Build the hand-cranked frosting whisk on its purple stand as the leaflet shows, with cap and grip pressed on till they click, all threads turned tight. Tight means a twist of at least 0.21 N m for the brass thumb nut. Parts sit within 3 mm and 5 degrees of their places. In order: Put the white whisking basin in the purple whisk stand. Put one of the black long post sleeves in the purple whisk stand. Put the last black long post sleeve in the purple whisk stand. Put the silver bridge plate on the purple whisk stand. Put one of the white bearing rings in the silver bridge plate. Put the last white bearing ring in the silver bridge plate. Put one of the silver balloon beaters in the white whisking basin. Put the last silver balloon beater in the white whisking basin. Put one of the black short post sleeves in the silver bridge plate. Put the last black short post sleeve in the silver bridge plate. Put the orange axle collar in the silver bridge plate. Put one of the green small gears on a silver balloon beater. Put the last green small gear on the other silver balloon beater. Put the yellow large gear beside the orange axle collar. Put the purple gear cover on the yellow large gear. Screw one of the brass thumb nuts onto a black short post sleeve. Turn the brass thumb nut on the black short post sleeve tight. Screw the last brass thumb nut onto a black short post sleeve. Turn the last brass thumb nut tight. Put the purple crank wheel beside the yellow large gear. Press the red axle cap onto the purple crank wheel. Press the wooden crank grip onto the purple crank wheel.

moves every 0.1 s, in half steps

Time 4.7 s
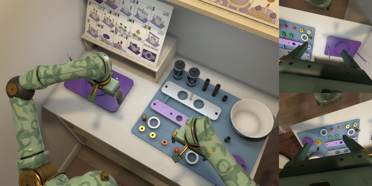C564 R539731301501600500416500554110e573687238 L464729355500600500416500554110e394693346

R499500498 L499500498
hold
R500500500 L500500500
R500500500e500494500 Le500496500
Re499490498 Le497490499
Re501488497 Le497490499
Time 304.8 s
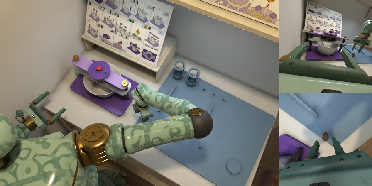C564 R498783356500600500534500406044e541691312 L400760367570494572572500430110e350770256

R500514500500498500500
R500528500
R499534498
R500532500
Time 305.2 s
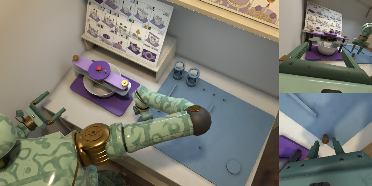C564 R498789356500600500535500406044e541692315 L400760367570494572572500430110e350770256

R500526500
R500518500
R499510498
hold
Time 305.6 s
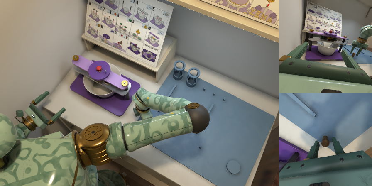C564 R498793356500600500535500406044e540693317 L400760367570494572572500430110e350770256

hold
R500498500500500500460
R500500500500500500460
R500500500500500500465
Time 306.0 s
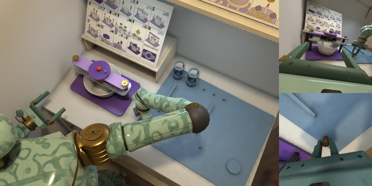C564 R498793356500600500535500406023e540693317 L400760367570494572572500430110e350770256

hold
R500496500
R498478501
R494454505500502500500
R483432515500504500500
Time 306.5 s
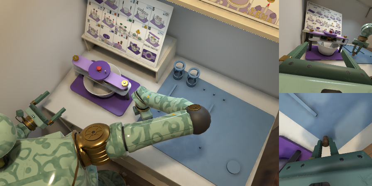C564 R498788357500600500534500406023e540692315 L400760367570494571572500430110e350770256

R473416525500504500500
R464412535500506500500
R459412539500506500500
R456410541500506500500
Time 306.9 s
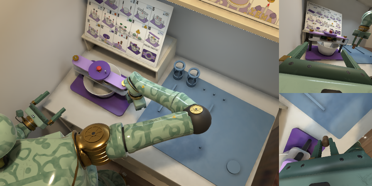C564 R491769364500600501530501405023e540691316 L400760367570494572572500430110e350770256

R456410541498506501500
R455414544498506501500
R451418545500506500500
R444428554500506500500
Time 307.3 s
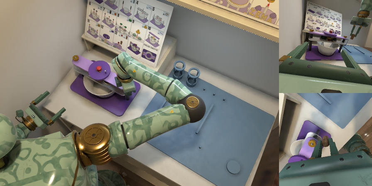C564 R481750373500600501525501403023e537693327 L400760367570494572572500430110e350770256

R436442560500506500500
R429458568500506500500e441500596
R427474572500508500500
R429486568
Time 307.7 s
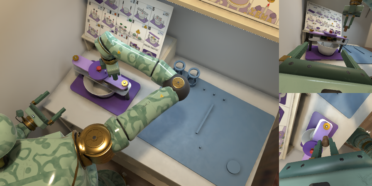C564 R466740388500600500520500402023e525693347 L400760367570494572572500430110e350770256

R437498557502504499500
R456508541502504499500
R474516525
R489512510
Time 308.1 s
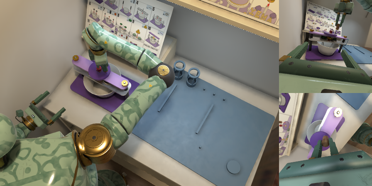C564 R456742397501600500518500402023e515695357 L399760367570494572572500430110e350770256

R496504502
hold
hold
R500504500501502502500
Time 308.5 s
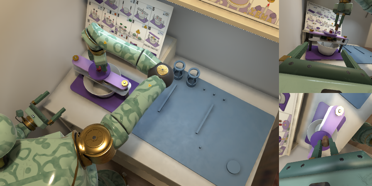C564 R455742398501600501518501402023e514695357 L400760367570494572572500430110e350770256

R500510500
R500514500503500501500
R500514500
R499516498
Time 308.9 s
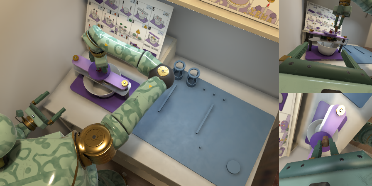C564 R455746398500600502517502402023e515696356 L400760367570494572572500430110e350770256

R499518498
R500516500
R500514500
R499510498502500504500
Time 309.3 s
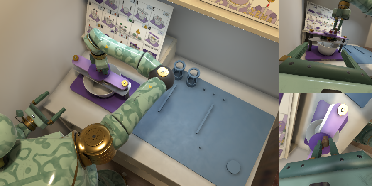C564 R455749398500600502517502402023e515698356 L400760367570494572572500430110e350770256

R501506497505500509500
R503504496506500511500
R502506499505500509500
R500508500
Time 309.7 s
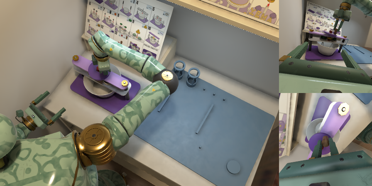C564 R456750397493600506517507402023e518699353 L400760367570494571572500430110e350770256

R500512500
R500516500500500500500
R498520501
R498520501
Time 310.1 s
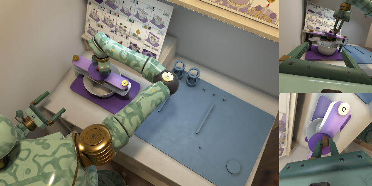C564 R456750397492600506517508402024e519700353 L400760367570494571572500430110e350770256

hold
R501508502
R501502502
R500496500497500495500
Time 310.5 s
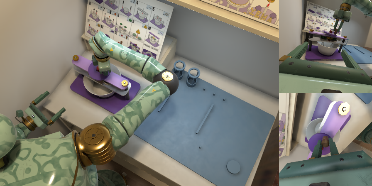C564 R456751397493600505517507402023e519700353 L400760367570494572572500430110e350771256

R498492501495500491500
R498490501495502491500
R498490501495502491500
R500488500497500495500
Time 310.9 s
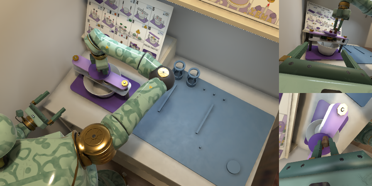C564 R455749398500600502517502401023e515698356 L400760367570494572572500430110e350770256

R498488501
R500490500
hold
hold
R502500499
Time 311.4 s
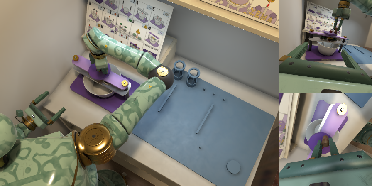C564 R455748398500600501517501402023e515698357 L399760367570494572572500430110e350770256

R502506499
R500506500
R500504500499500498514
hold
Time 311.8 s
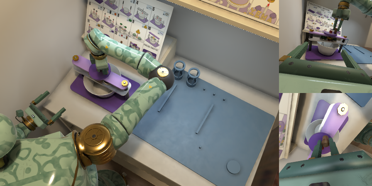C564 R455750398500600502517502401037e515698356 L400760367570494572572500430110e350770256

R501500497500500500500
hold
R500496500
R500480500
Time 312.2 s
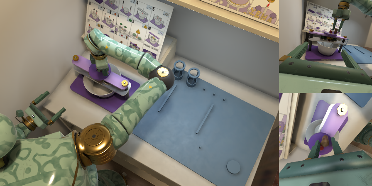C564 R455749398500600502517502401037e515698356 L400760367570494571572500430110e350770256

R501462497500500500533
R508442494
R518428486
R535428475
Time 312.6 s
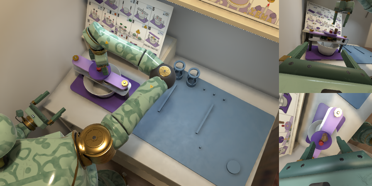C564 R457737396500600502517502401070e517693355 L400760367570494571572500430110e350770256

R549434468
R549442468
R543452471
R532466479
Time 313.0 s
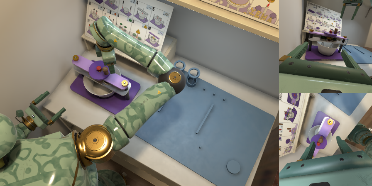C564 R467725390500600502517502401070e524689348 L400760367570494571572500430110e350770256

R520480487497500499500
R510490493
hold
hold
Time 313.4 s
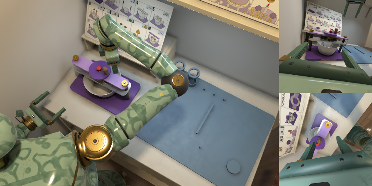C564 R470722388500600501517501401070e525688346 L400760367570494571572500430110e350770256

hold
hold
hold
hold
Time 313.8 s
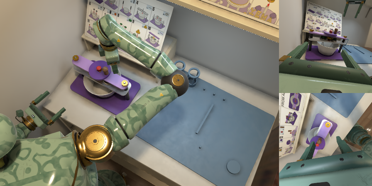C564 R470722388500600501517501401070e525688346 L400760367570494572572500430110e350770256

hold
hold
hold
hold
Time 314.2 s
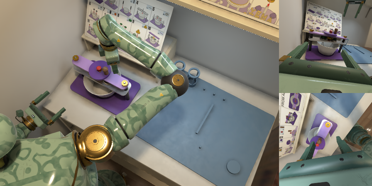C564 R470722388500600501517501401070e525688346 L400760367570494572572500430110e350770256

done
